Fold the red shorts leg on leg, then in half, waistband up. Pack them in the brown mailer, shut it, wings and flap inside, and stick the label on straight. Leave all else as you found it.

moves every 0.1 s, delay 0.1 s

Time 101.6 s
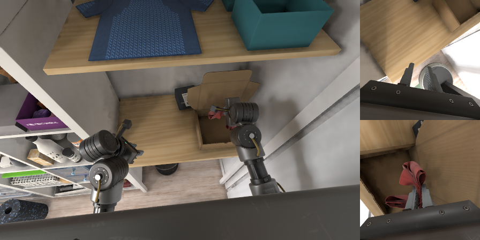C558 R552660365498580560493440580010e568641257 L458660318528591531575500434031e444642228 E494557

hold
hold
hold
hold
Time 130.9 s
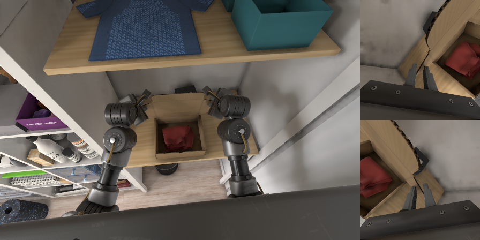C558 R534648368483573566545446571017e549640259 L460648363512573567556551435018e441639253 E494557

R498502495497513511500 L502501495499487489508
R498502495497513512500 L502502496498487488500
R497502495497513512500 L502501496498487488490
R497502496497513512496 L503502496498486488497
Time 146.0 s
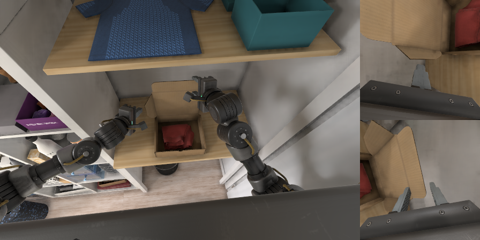C558 R514622369468545583497411546049e571638267 L457652361526550582486587452000e381617265 E494557

R494506509
R494507511500500500497e487497512
R495507510500501500497
R495506506500501500497
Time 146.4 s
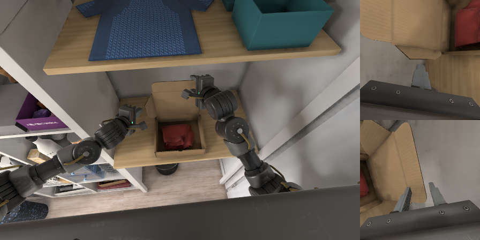C558 R512624374468545583498412547043e569638269 L457652361526550582486586452000e381617265 E494557

R496504498501500500497
R497504492501500500497
R499505488500500499497
R499506488500500499497
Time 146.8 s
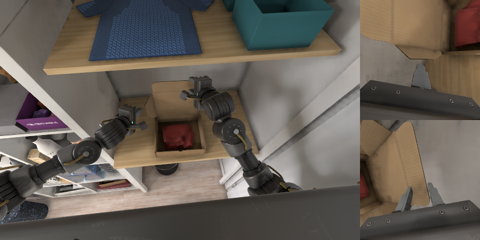C558 R511626374468544584498411546038e568638269 L457652361526550582486587452000e381617265 E494557

R498508489500500500497
R498512490
R497516491499500499497
R497518492
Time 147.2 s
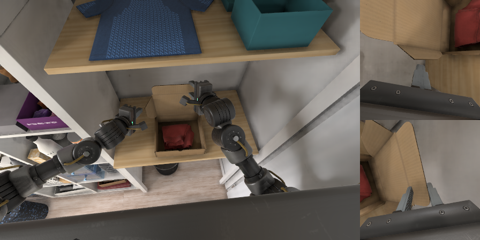C557 R511627370467542585498410544036e569639266 L457651362526550583486587452000e381617266 E494557

R498518494498500499497
R498515495
R498513496498500500497
hold
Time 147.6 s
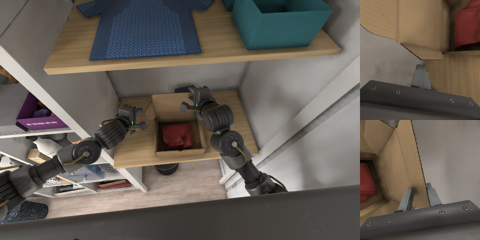C557 R511631368468544584498411545032e570640262 L457652362526550582486587452000e381617266 E494557

R498506501499500500497
R498506501
R498506501499500499497
R498506500499500499497
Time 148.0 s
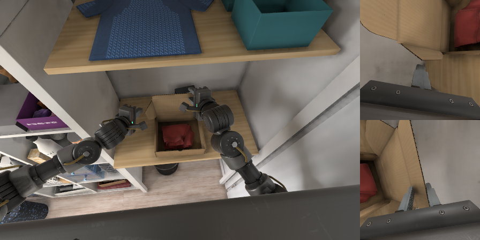C557 R511632367468544584498411546030e570640262 L457651362526550582486587452000e381617266 E494557

R498506500500500500497
R498506500500501500497
R499506501499501500497
R498506501499500499497
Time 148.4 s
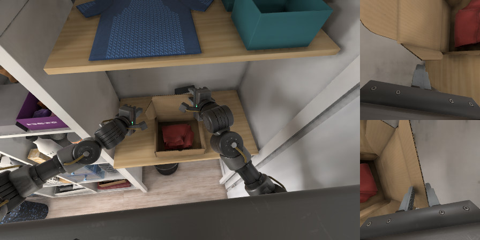C557 R511632367468544584498411546029e570640262 L457651362526550583486587452000e381617266 E494557

R498505501500500499497
R498505501500500500497
R498505501500500500497
R499505500500500500497
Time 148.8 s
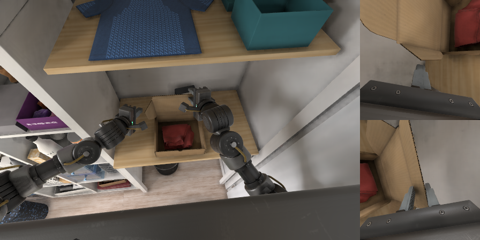C557 R510632367468544584498411546027e570640262 L457651362526550582486587452000e381617266 E494557

R499505500500500500497
R499505500500500500497
R499505501500500500497
R499504501500500500497
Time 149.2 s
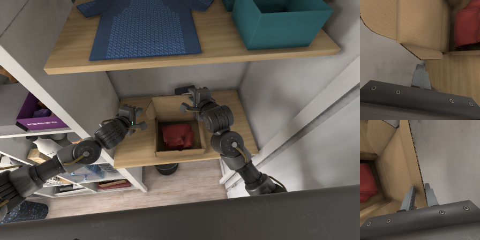C557 R511632367468544584498411546025e570640262 L457651362526550582486587452000e381617266 E494557

R499504500499500500497
R499504500500500500497
R499504500500500499497
R499503500500500499497
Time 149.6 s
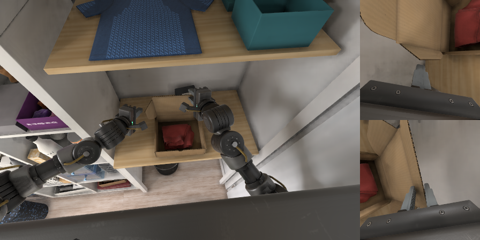C557 R511632367468545583498411546022e570640262 L457652362526550582486587452000e381617266 E494557

R498503501500501500497
R498504502
R498506503500500500497
R497507503500500500497
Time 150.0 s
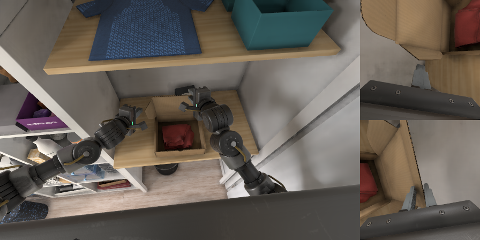C557 R510633368468545583498412547019e570640262 L457651362526550582486587452000e381617266 E494557

R497508503500500500497
hold
R498504500500500500497
hold
